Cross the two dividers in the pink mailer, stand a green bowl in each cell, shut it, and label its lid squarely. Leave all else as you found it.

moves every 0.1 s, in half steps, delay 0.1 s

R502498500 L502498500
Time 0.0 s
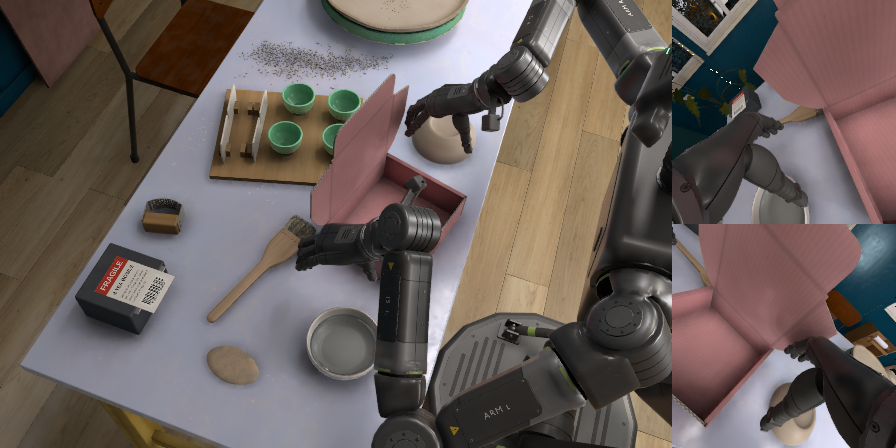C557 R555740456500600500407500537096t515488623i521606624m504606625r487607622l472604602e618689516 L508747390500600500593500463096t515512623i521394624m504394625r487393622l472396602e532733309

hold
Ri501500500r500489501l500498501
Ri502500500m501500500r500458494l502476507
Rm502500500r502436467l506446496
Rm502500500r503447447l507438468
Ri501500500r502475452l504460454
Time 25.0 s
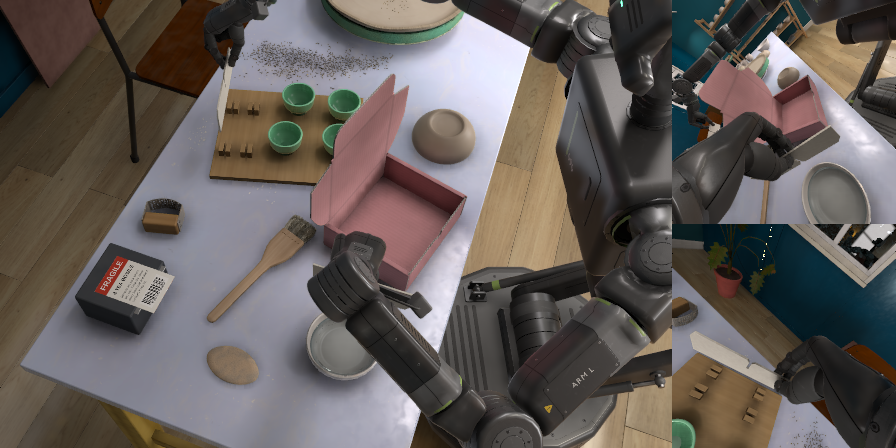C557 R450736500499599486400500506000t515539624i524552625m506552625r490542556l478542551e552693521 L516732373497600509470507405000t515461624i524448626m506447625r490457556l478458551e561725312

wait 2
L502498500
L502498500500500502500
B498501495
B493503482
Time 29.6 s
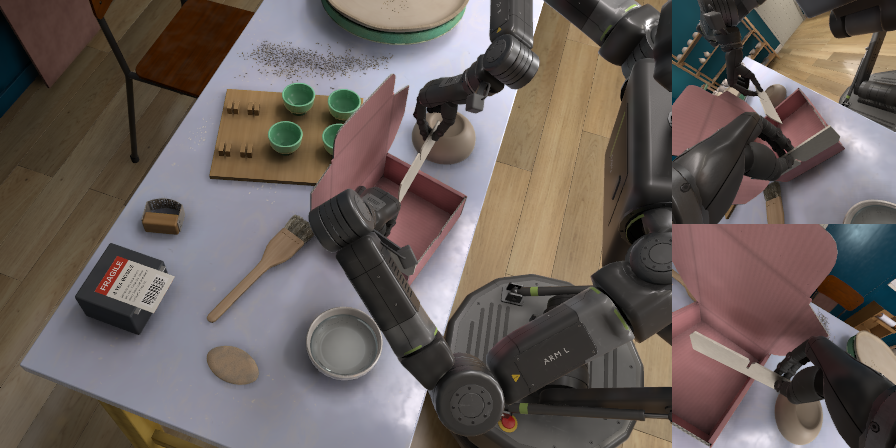C557 R550739455498599488414505550000t514539624i524552625m506552625r490542556l478542551e590687525 L522737397498600509444506417000t515461624i524448626m506447625r490457556l478458551e552727326

R473516427501512506500
R484516451
R493514477498504502500
hold
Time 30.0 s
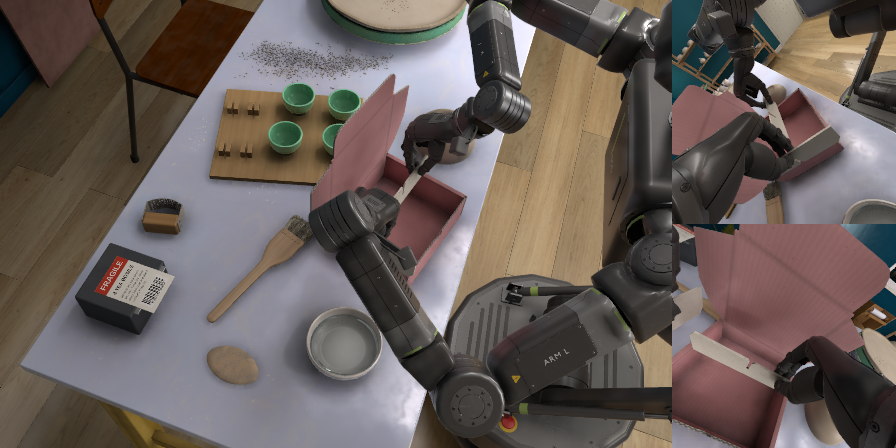C557 R543742438493599489418501557000t514539624i524552625m506552625r490542556l478542551e576689507 L522737397498600509444506417000t515461624i524448626m506447625r490457556l478458551e552727326

hold
R502498502
hold
hold
hold
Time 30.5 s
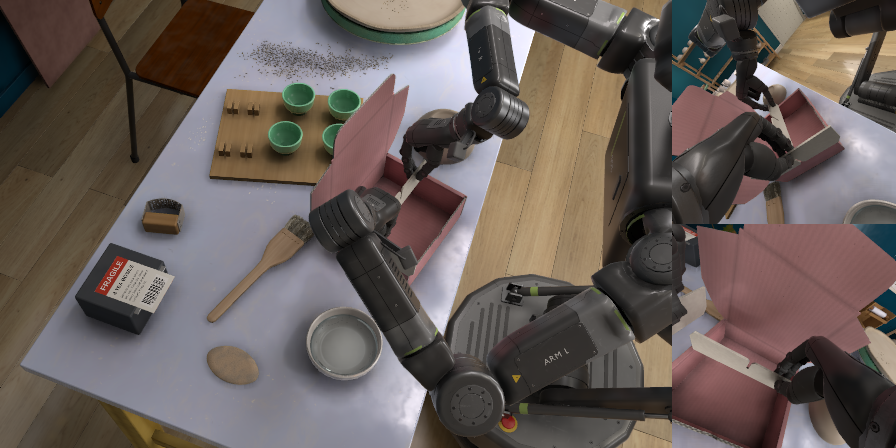C557 R543743438492599488418501558000t514539624i524552625m506552625r490542556l478542551e575689507 L522737397498600509444506417000t515461624i524448626m506447625r490457556l478458551e552727326

R502498504
R503500506 L502496504
hold
hold
L502498502
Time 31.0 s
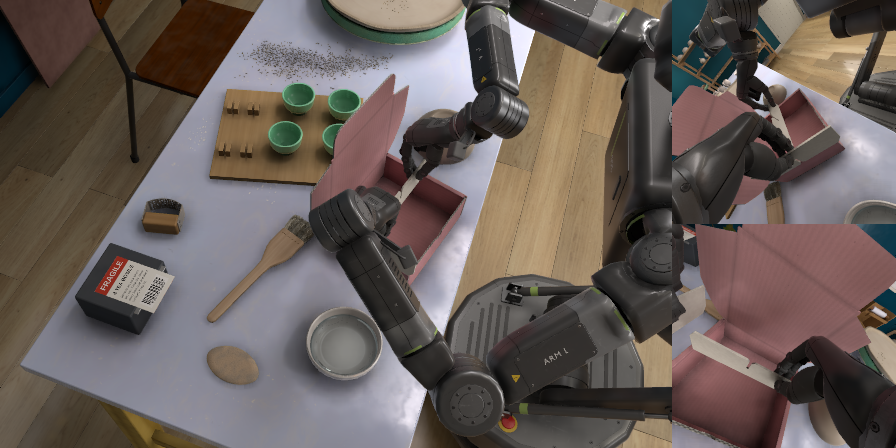C557 R543743438492599488418501558000t514539624i524552625m506552625r490542556l478542551e576690507 L522737398498600509444506417000t515461624i524448625m506447625r490457556l478458551e552727326

hold
R502500502
R502504502502500502500
R502514502502502502500
R502524502502502502500e495508493
R502534502502502502500e495512494
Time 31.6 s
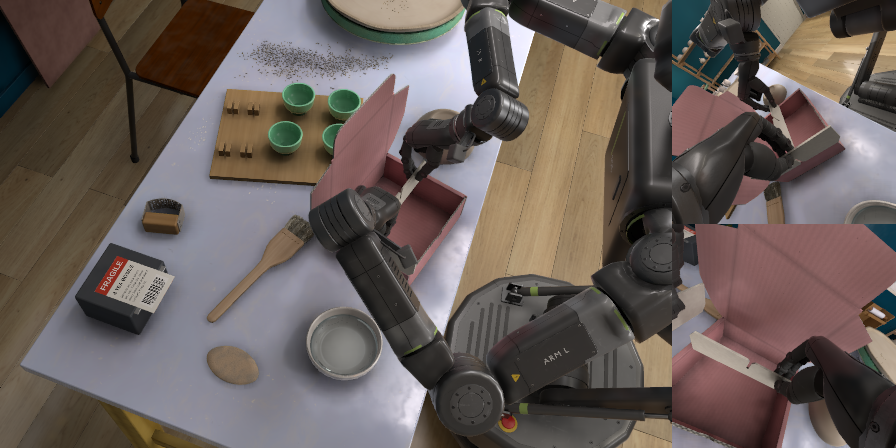C557 R543745438492599489419500558000t514539624i524552625m506552625r490542556l478542551e575690507 L522737398498600509444506417000t515461624i524448626m506447625r490457556l478458551e552727326

R502540502
R502542502 L505498506
R502546502 L508500517
R502540502 L517502538
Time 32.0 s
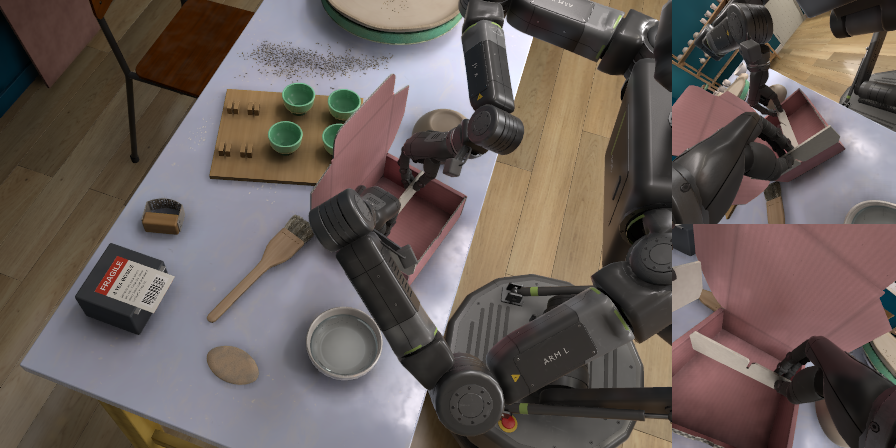C557 R543754439491599490419498559000t514539624i524552625m506552625r490542556l478542551e574694506 L523737398498600509444506417000t515461624i524448626m506447625r490457556l478458551e552727327

R502534502 L529504563
R502526502 L540506582
R502516502 L543508594500498500500
R502506502 L541510592
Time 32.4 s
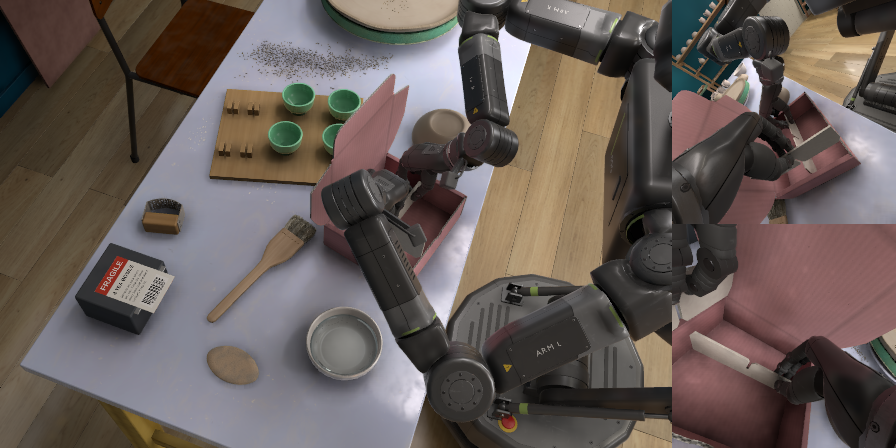C557 R543761439491599490419499559000t514539624i524552625m506552625r490542556l478542551e574700505 L528738410498600509444506417000t515461624i524448626m506447625r490457556l478458551e550729333

L535514576
L526516553
R502498500 L515516526
L505510509t501484494i497510496r500499500
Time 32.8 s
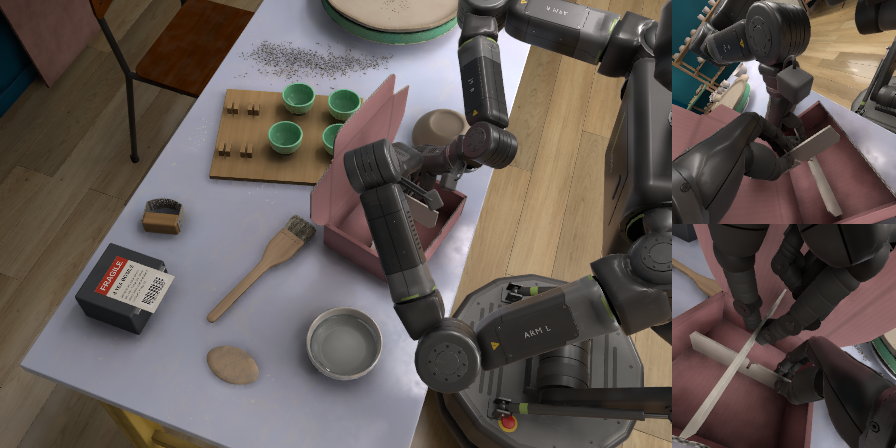C557 R543763439491599490419498559000t514539624i524552625m506552625r490542556l478542551e574700505 L535741426498600508445506417000t515461624i524448626m506447625r490457556l478458551e548732343

hold
hold
L502498500
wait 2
L502500500500500502500
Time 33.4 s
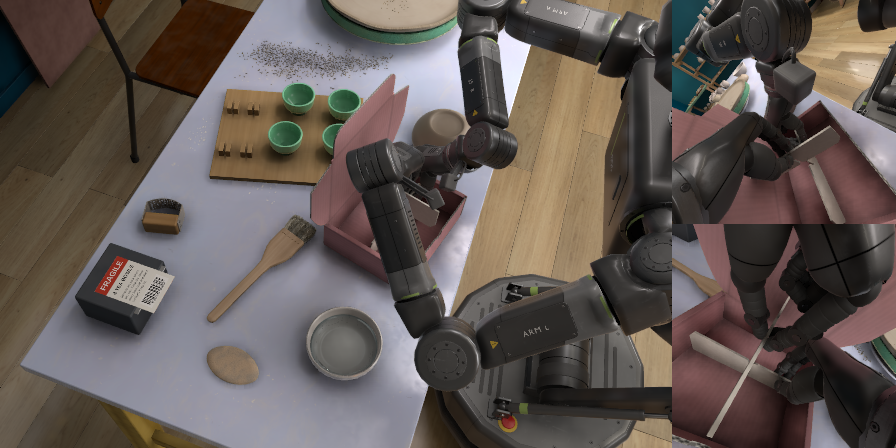C557 R543763439491599490419498559000t514539624i524552625m506552625r490542556l478542551e574700505 L535743427498600509445506417000t515461624i523448626m506447625r490457556l478458551e549733344

L502502500
L504506500500498504500
R500500500 L504510500
R500502500 L504512500498500504500
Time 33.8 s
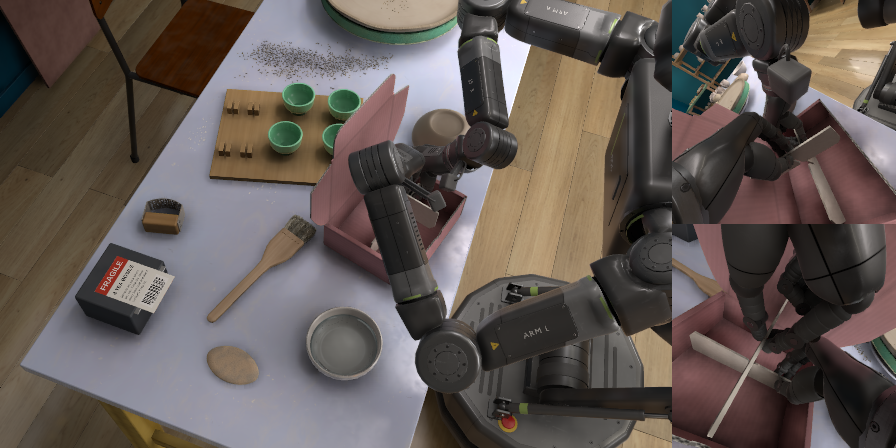C557 R543763439491599490419498559000t514539624i524552625m506552625r490542556l478542551e574700505 L535744427496599509446505416000t515461624i523448626m506447625r490457556l478458551e549734343

R502502500e498494500 L502514500
R502500500498500500500 L502516500500500502500
L502518500
R502498500 L502516500
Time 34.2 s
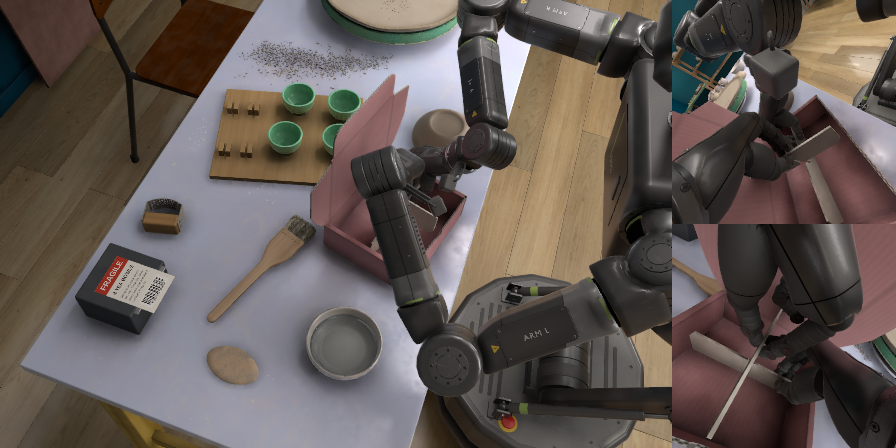C557 R543763439491599490419499559000t514539624i524552625m506552625r490542556l478542551e574700505 L535748427494599509446504416000t515461624i523448626m506447625r490457556l478458551e550735343

L502516502
L502514502
L502514500
L502514500
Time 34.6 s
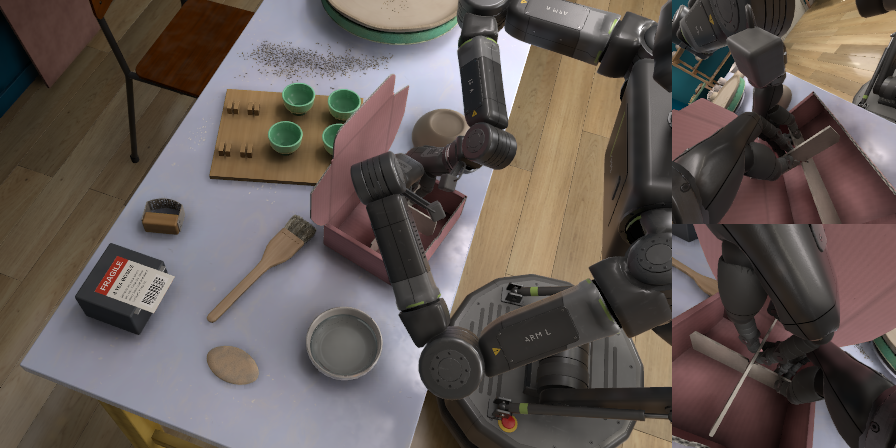C557 R543763439491599489419499559000t514539624i524552625m506552625r490542556l478542551e574700505 L536751427494599509446505416000t515461624i523448626m506447625r490457556l478458551e551737342

L502516500
L500516500
L500518500
L502516500
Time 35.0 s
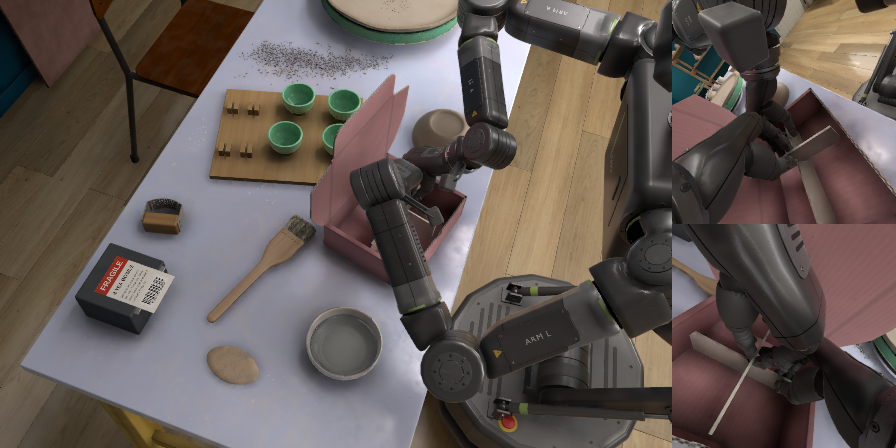C557 R543763439491599489419499559000t514539624i524552625m506552625r490542556l478542551e574700505 L535755427494599509446504416000t515461624i523448626m506447625r490457556l478458551e552739341

L502514500
L502510500
hold
hold
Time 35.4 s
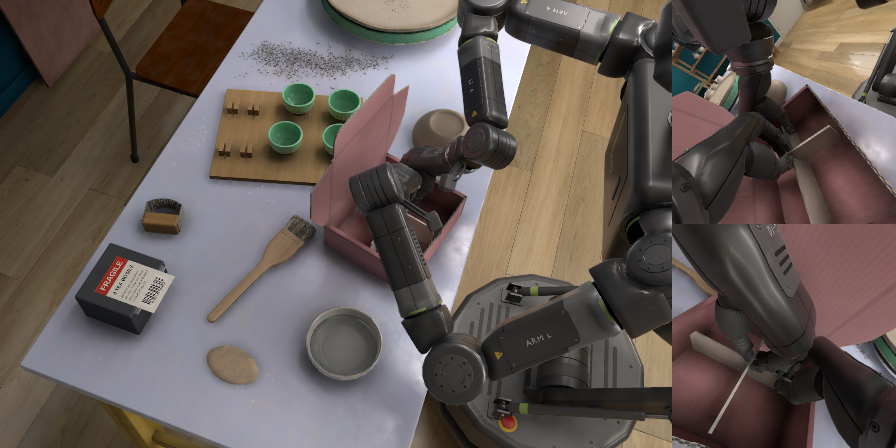C557 R543763439491599490419499559000t514539624i524552625m506552625r490542556l478542551e574700505 L535758427494599509446504416000t515461624i523448626m506447625r490457556l478458551e553740341

L502500502
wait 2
Lt501491497i499505498m500505498
Lt500499500i500501500m500501500
Lt500501500i500499500m500499500
Lt500502500i500499500m500498500
Lt500502499i499498499m500498499
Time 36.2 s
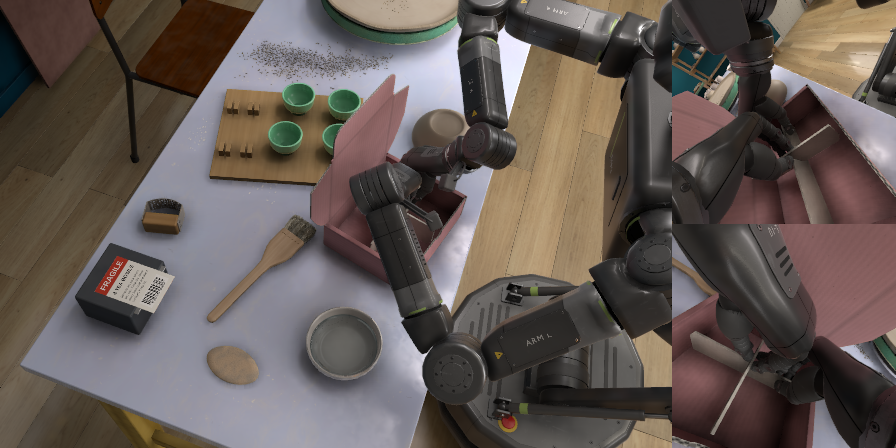C557 R543763439491599489419499559000t515539624i524552625m506552625r490542556l478542551e574700505 L535757427494599509446504416000t515461624i523447626m506446626r490457556l478458551e553740341

Lt500503500i500497500m500498500
Lt500506500i500493499m500495499r500501502l500501501
Lt500507501i501494500m500496500r500502506l501502505
Lt500508501i500496500r500501504l500501503
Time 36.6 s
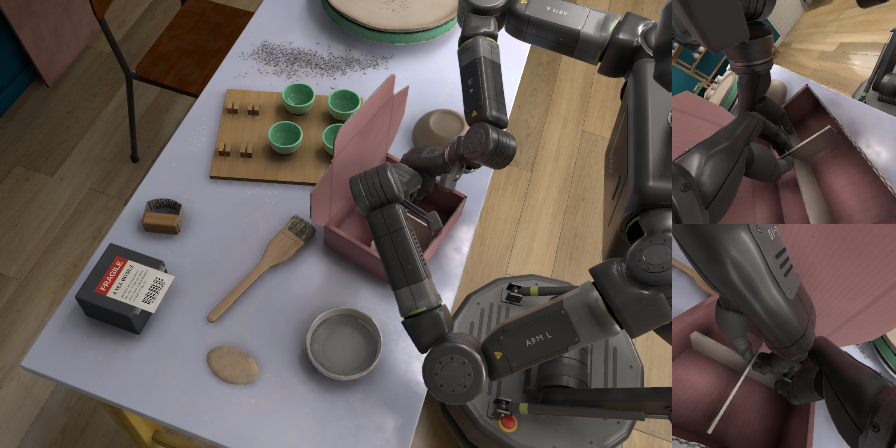C557 R543763439491599489419499559000t515539624i524552625m506552625r490542556l478542551e574700505 L535758427494599509446504416004t515463623i523444626m506443625r490457556l478458551e553740341

Lt500507501i500499500r500501506l501502504
Lt500507501r500501505l501502503
Lt500505502
L502498498498500500500r500500502l501500502
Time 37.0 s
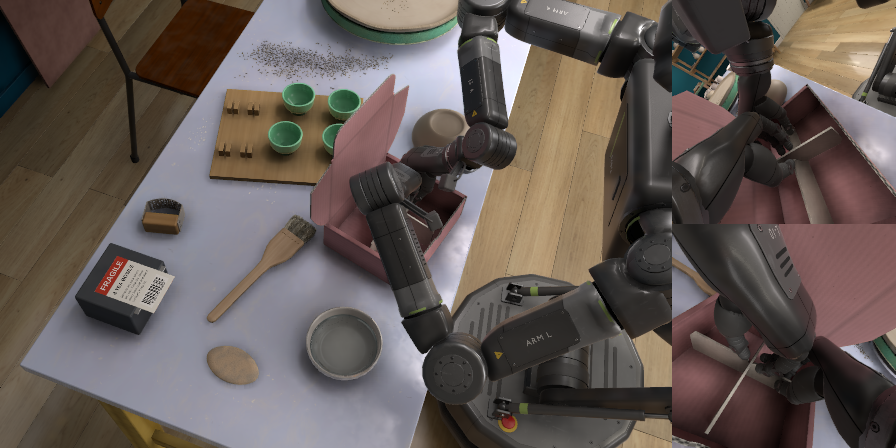C557 R543763439491599489419499559000t515539624i524552625m506552625r490542556l478542551e574700505 L535758427494599509446504416013t515468624i523440625m506440625r490459563l478461556e553740341

L506496495r500500501
L511494495496502500500l500499501
L517492492494504499500
L517490490494504499500t500492499i501504500m500505500l500500501
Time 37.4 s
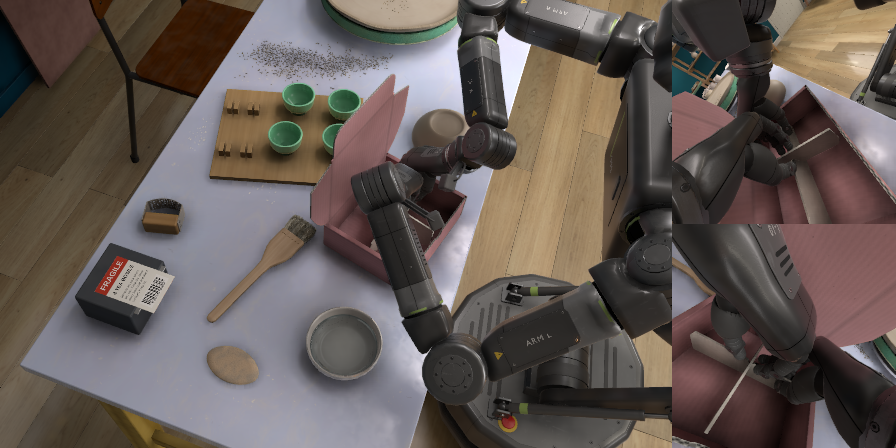C557 R543763439491599489419499559000t514539624i524552625m506552625r490542556l478542551e574700505 L536757426494600507445503416016t515472625i523440625m506440625r490459565l479461559e553740341

L515490492494502499500t500491499
L510492497t500491499i500504500m500505500
L506496499t500494500i500504500m500505500
Lt500495500i500504500m500505500
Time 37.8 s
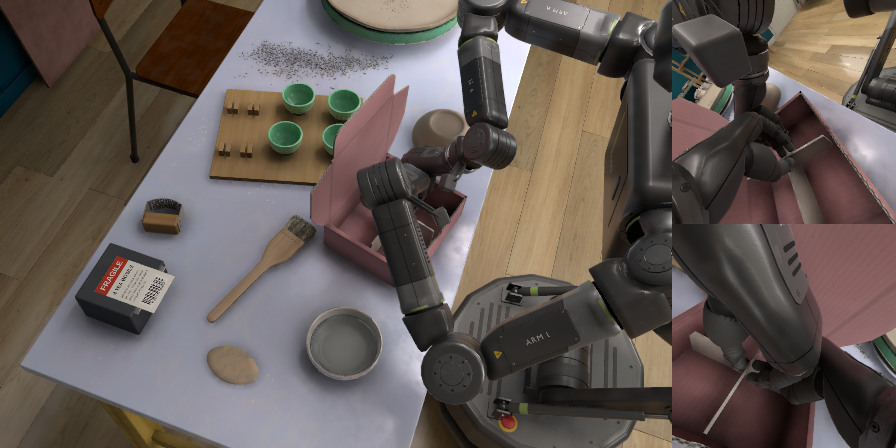C557 R543763439491599490419499559000t514539624i524552625m506552625r490542556l478542551e574700505 L539756424495600503444500417004t515464625i524444625m506445625r490460566l479461559e552739341

L502502500t500495500i500504500
L500506500t500496499i499501500m500502499
L500512500t501489496i499503498m499504497r500500499l500499499
L502516500t502483493i498506497m499507495r500500497l501500497
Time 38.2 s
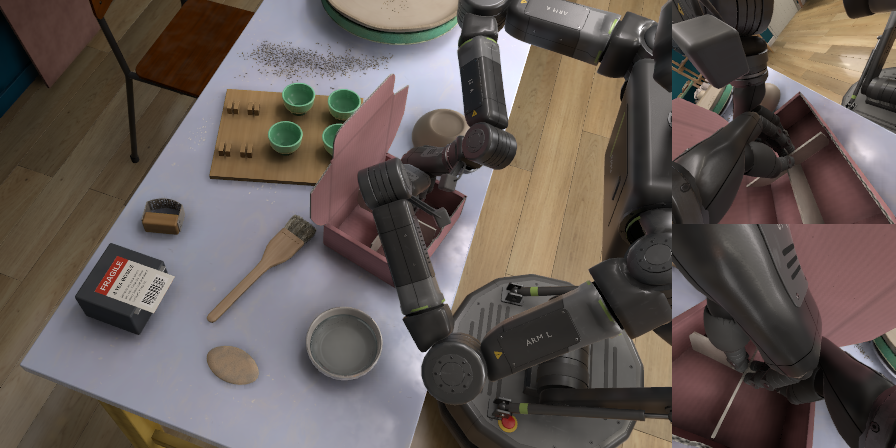C557 R543763439491599490419499559000t514539624i524552625m506552625r490542556l478542551e574700505 L539756424495600503444500417000t515462625i524446626m507447626r490460566l479461559e552739341

L502518500t502482493i498507497m499509495
L502516500i498508497r500500497l501499497
L500512500r500500497l501499497
L500508500
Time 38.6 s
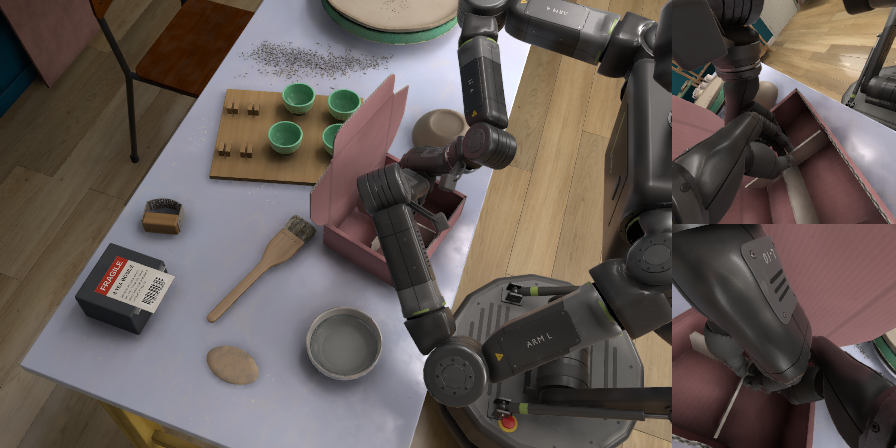C557 R543763439491599489419499559000t514539624i524552625m506552625r490542556l478542551e574700505 L539760424495600503444500417000t515460624i523446625m507447625r490460563l479461556e553740340

L502504500m499510496r500500497l500500498
hold
Lr500499497l500500498
hold
Rt501507498i499497499m500497498r500501500 Lt501491497i499504499m499505498r500500499
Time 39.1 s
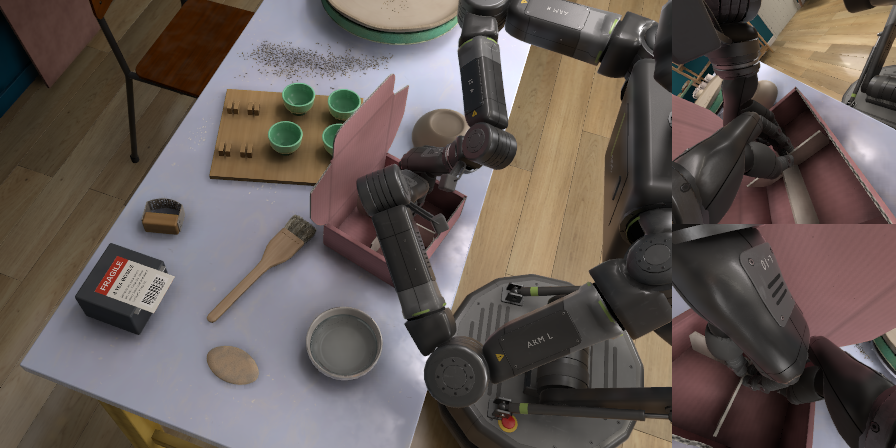C557 R543763439491599489419499559000t514539624i524552625m506552625r490542556l478542551e574700505 L539760424495600504444500417000t515460624i523447625m508448626r490459558l479460552e554741340

Rt500501500i500499500m500499500r500501500 Lt500499500i500501500m500501500r500501501l500500501
Rt500499500i500501500m500501500r500499500 Lt500501500i500499500m500499500
Rt500498500i500501500m500502500r500499500 Lt500501500i500498500m500498500
Rt500498500i500502500m500502500 Lt500502500i500497500m500497500
Rt500498500i500503500m500503500 Lt500502500i500497500m500497500
Rt500494500i500508500m500507500r500499502l500499501 L502498500t500506500i500493500m500491500r500500502l500500502
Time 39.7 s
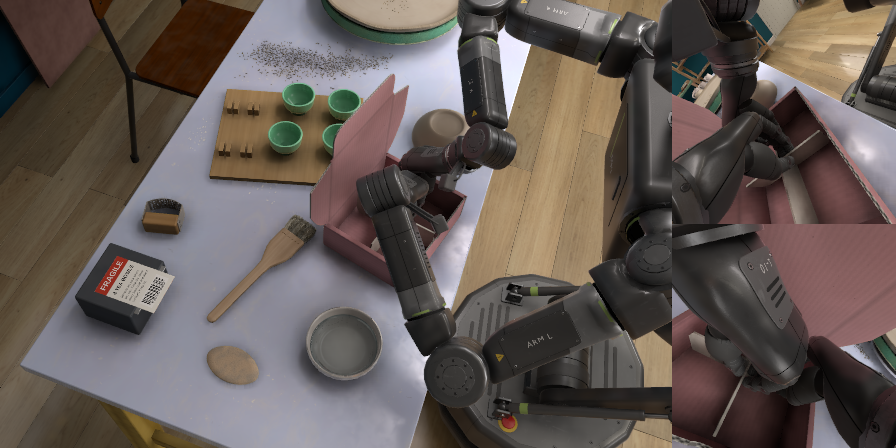C557 R543763439491599489419499559003t514536625i524554626m506555625r490542556l478542551e574700505 L539761424495600503444500417003t515463625i524444625m508445626r490460559l479460553e554741340

Rt500496500r500499506l501498505 Li500495500m499493500l500500503
Rr500499505l500499504 Ll500500503
Rl501498504 Lm499499499r500500502l500500503
Rt501500500r500500502l501498503 Lr500500502
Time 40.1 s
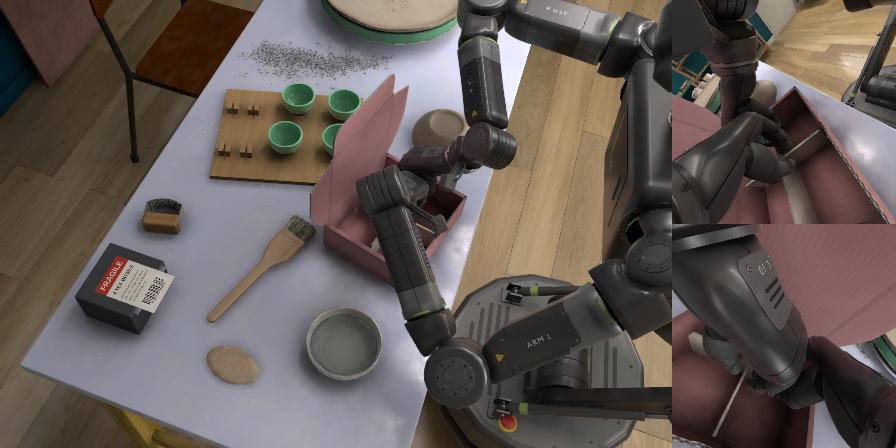C557 R543763439491599490419499559014t514532625i524561626m506561625r490540561l478540555e574700505 L539761424495600503444500417014t515468625i524439625m507438626r490460561l478460556e554741340

Rr500500502l501499503 Lm500501500r500500502
Rr500500502 Lr500500502l501500502
Rr500500502 L502496500r500500502
Rr500500502l500500502 L502492500r500500502
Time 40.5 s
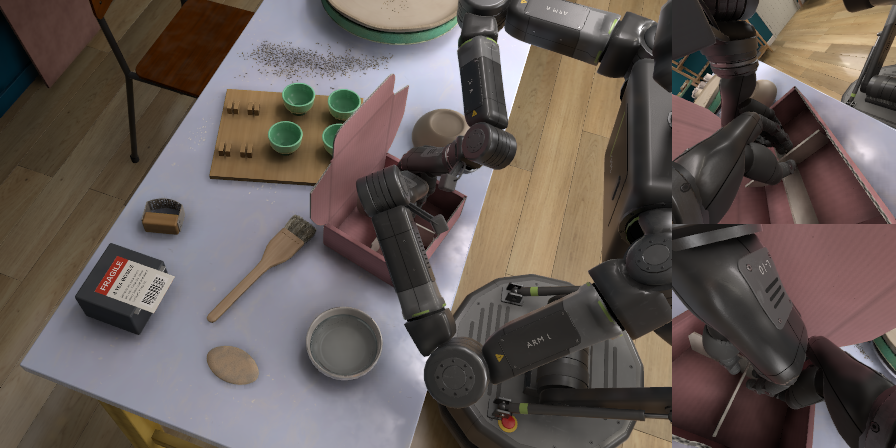C557 R543763439491599489419499559015t515532625i524561626m506561625r490540563l479539558e574700505 L539761424495600503444500417015t515468625i524439625m507439625r490460564l479460559e554741340

R502496500r500500502 L502486500r500500502
R502490500 L500476498
R502480500 L495462491
R502466502 L489452477500498500500t500503500i500497500m500497500l500501500
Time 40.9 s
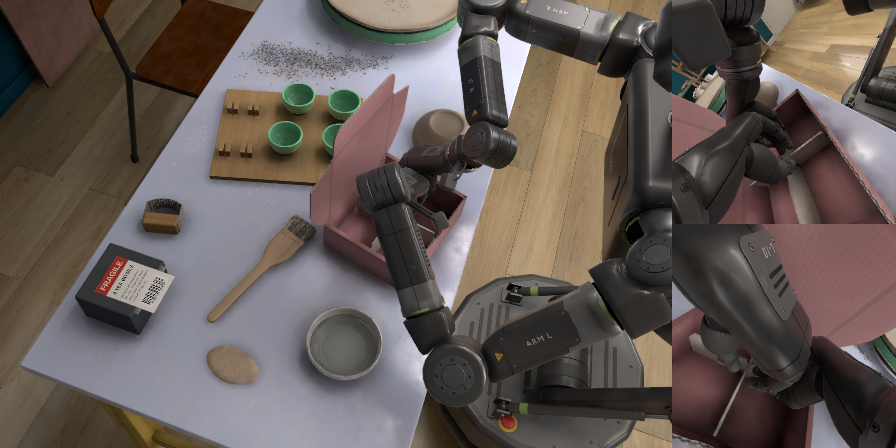C557 R543761439491599489419499559015t515532625i524561626m506561625r490540566l479539560e574699506 L539756423495600503444500417014t515468625i524439625m507439626r490460566l479460559e552739340

R504448504 L483448462500490500500
R512440513502494498500t500496500i500504500m500504500 L482454450500480498500t500502500
R524446529504486496500t500490500i500510500m500510500 L485462443500472498500
R534462550503480492500t500485500i500515500m500515500e544466565 L489470443500466498500e519482437
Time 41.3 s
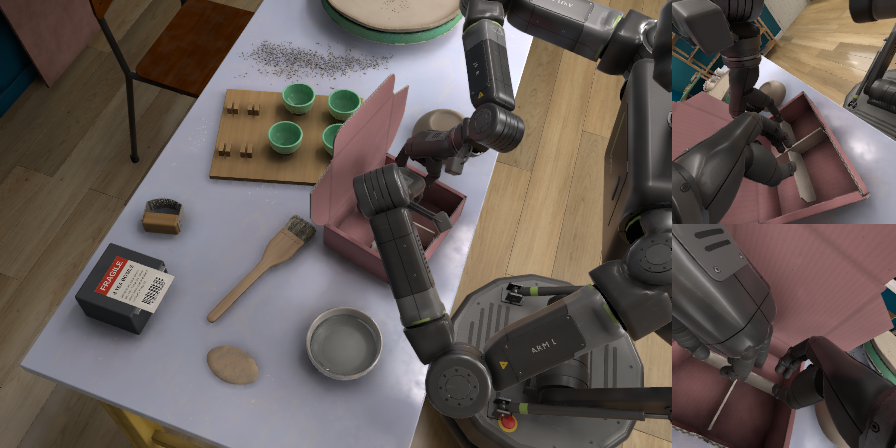C557 R544752440492599490417499556018t515530625i524563626m506563625r490540566l479539560e575694508 L535748415496600503452501412020t515471625i524436625m507436626r490460566l479461559e552735335

R542480570503472490500t500483500i500517500m500517500e564476585 L493474442500464498500
R543494580505466489500t500482500i500518500m500518500e582488597 L493476442500462498500
R537500580505464491500t500482500i500518500m500518500e591498592 L494476444500462498500
R527498577505462493500t500483500i500516500m500516500e598498585 L491474443498462498500
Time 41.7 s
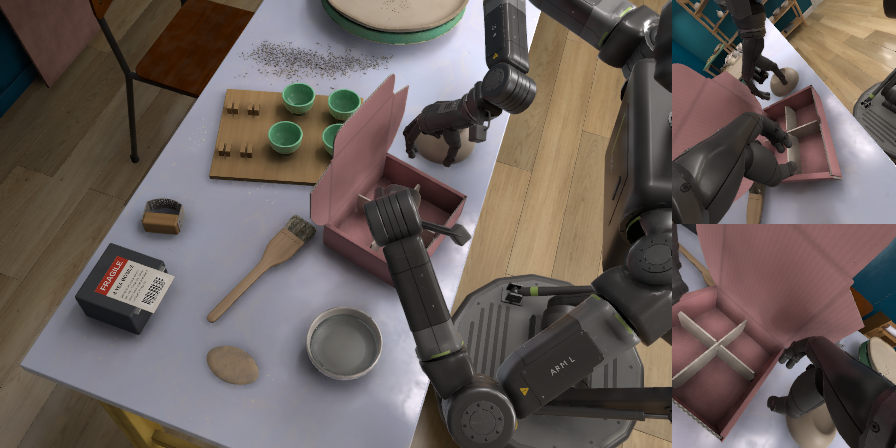C557 R553749455501600492407504538059t515510625i524584626m506584625r490540566l479539560e588690524 L533743403496600502478501403020t515471625i524436625m507436626r490460566l479461559e557732321

R519500574506462495500t500489499e599502571 L493476442498462498500
R508500570506464497500 L491476443500462498500
R497498563504462500500 L491474441500462498500
R488500556504462502500t500499500 L493476442500462498500
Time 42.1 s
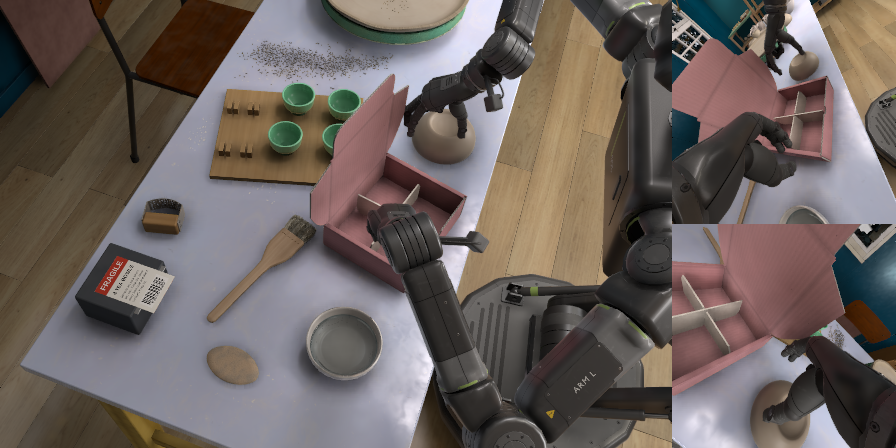C557 R556749471505600497401506512085t515497624i524597626m506597625r490540566l479539560e609690540 L531738390498600501506501400020t515471625i524436625m507436626r490460566l479461559e563728309

R478500551506462503500 L491476443500462498500
R469500542506464503500 L491476443500462498500
R462498535507464505500 L491476441500462500500
R457498527507462507500 L493476442500464500500
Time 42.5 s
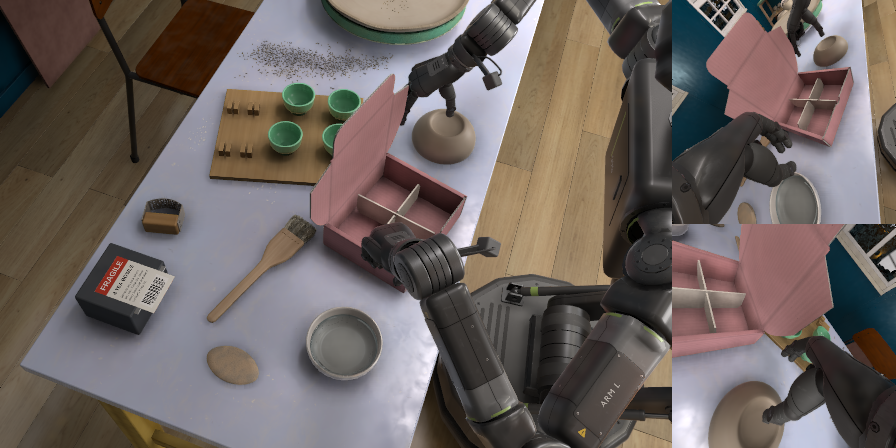C557 R550749481504600502401504484086t515496624i524597626m506597625r490540566l479539560e621692546 L529733378499600500534501406020t515471625i524436625m507436626r490460566l479461559e571722299

R452498522505462509500 L494476446500466498500
R449498514505464509500e485494494 L495480454500470498500
R447498508507464509500 L496486468500478498500
R444498500507464509500 L498490480498486500500
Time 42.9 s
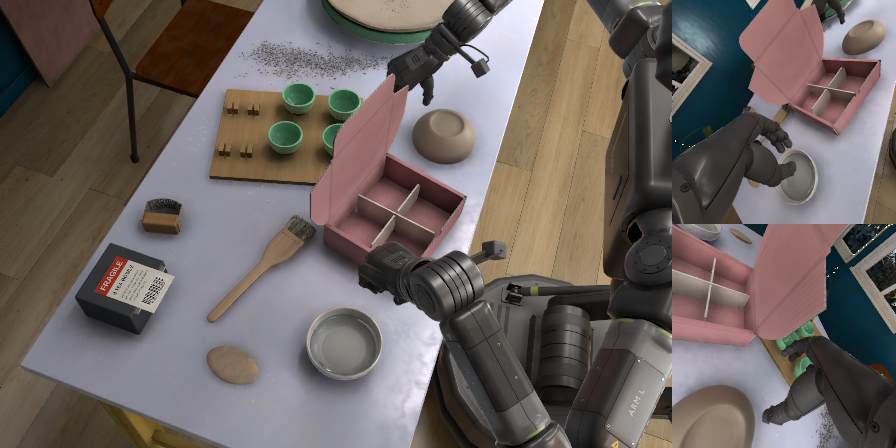C557 R539749485497600506409500459086t515496624i524597626m506597625r490540566l479539560e621692545 L527729367500600500555500416020t515471625i524436625m507436626r490460566l479461559e580715291

R443500495507464509500
R444498488507464509500
R446498484509464509500
R447498480509462507500
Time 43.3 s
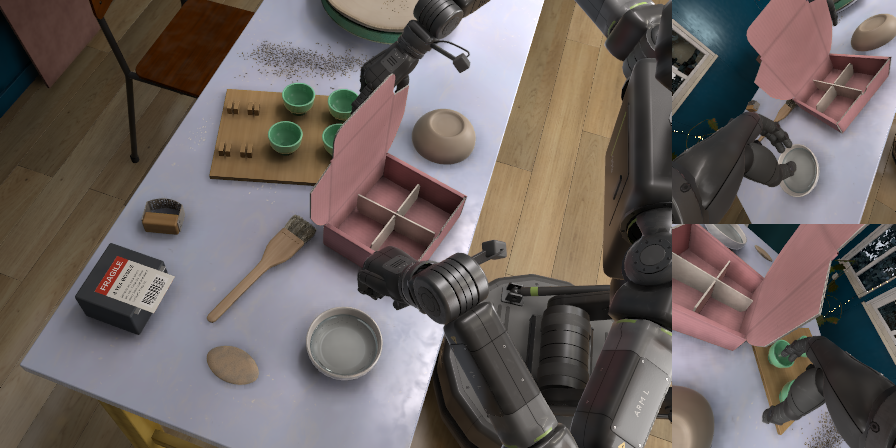C557 R527749483489599510423497436086t515496624i524597626m506597625r490540566l479539560e613691542 L527728366500600499558500419020t515471625i524436625m507436626r490460566l479461559e581714290

R449498476507462507500
R453500473507464507500
R454500471507464507500
R460502470507468507500e456508469
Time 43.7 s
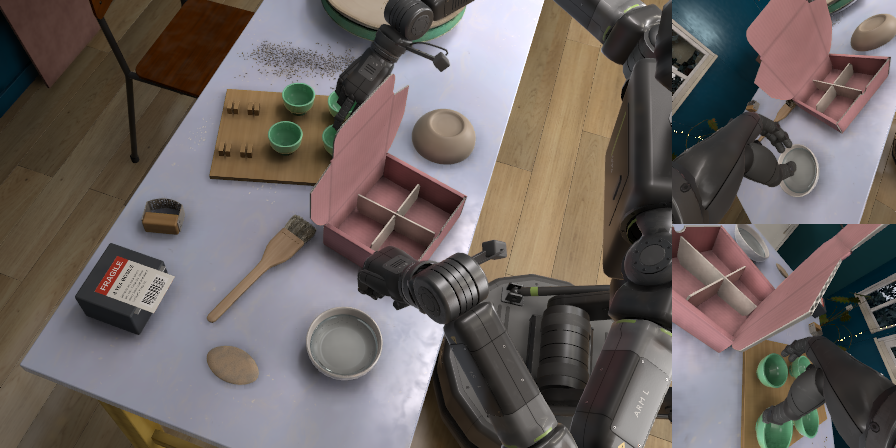C557 R514749477481597511446499416086t515496624i524597626m506597625r490540566l479539560e600694535 L527728366500600499558500419020t515471625i524436625m507436626r490460566l479461559e581714290

R469510475505474506500
R480516484504482504500
R491516493502490502500
R500510498
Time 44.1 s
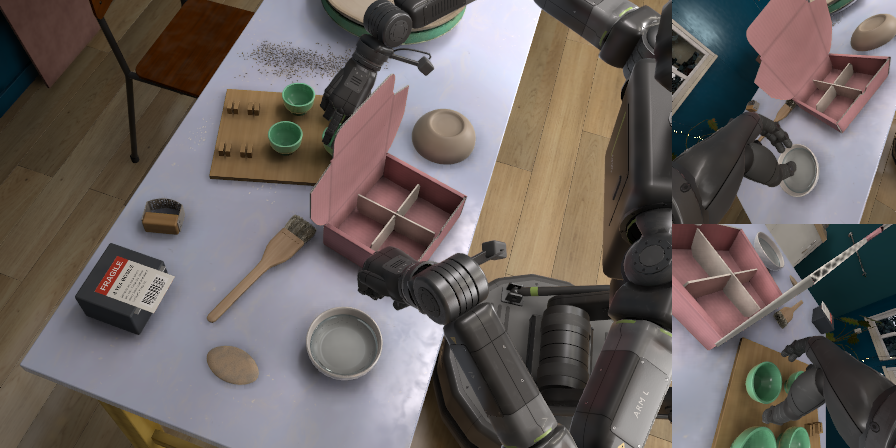C557 R509752473477597511458500409086t515496624i524597626m506597625r490540566l479539560e594696531 L527728366500600499558500419020t515471625i524436625m507436626r490460566l479461559e581714290

hold
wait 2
Ri499501500
Rt500498500i497503500m499489499
Rt500495500i495505499m498464486
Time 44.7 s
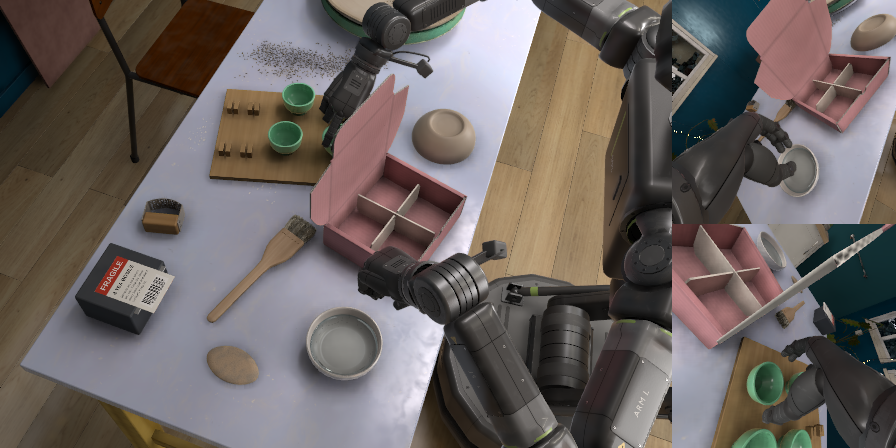C557 R509753473477597511459500409086t515496624i524597626m506597625r490540566l479539560e594697530 L527728366500600499558500419020t515471625i524436625m507436626r490460566l479461559e581714290

Rt500493499i493506498m499450462
Rt500494499i494505498m501461454
Rm501481467
hold
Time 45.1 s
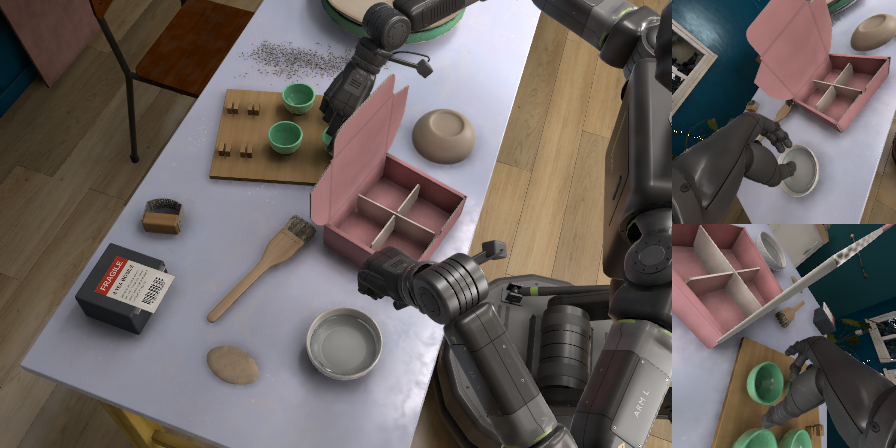C557 R509753473477597511458500409072t515489624i517604624m505548592r490540566l479539560e594697530 L527728366500600499558500419020t515471625i524436625m507436626r490460566l479461559e581714290

Rm500499494
hold
hold
hold
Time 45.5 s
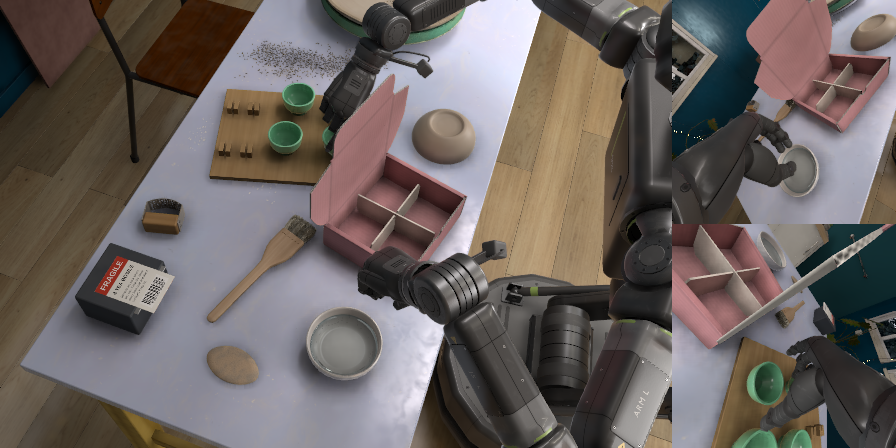C557 R509753473477597511458500409072t515488623i515605624m506544576r490540566l479539560e594697530 L527728366500600499558500419020t515471625i524436625m507436626r490460566l479461559e581714290

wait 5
R502504502t500506502i499492502
R502510502m500500499
R502518502t500511503i500488503m501500498r500500499l500501499
R500524500t500504500i500498500m500500499r500500501l500501500
